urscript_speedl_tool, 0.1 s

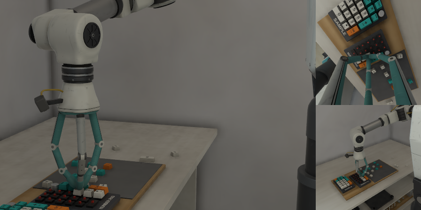R -152 344 935, -1 100 0, -27 0 96, 0, tips 0 -4 200, 6 4 200, -6 4 200. Base. Camera 399, 0 20 98, 100 -1 0

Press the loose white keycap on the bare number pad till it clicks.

speedl(in_tool([-0.008, -0.008, 0.061, 0.00, 0.00, 0.00]), a=5)
rq_move(255)
set_thumb([0.000, 0.039, -0.020])
set_index([-0.025, -0.016, -0.028])
set_middle([0.038, -0.019, -0.029])
set_base([0.000, 0.000, 0.00])
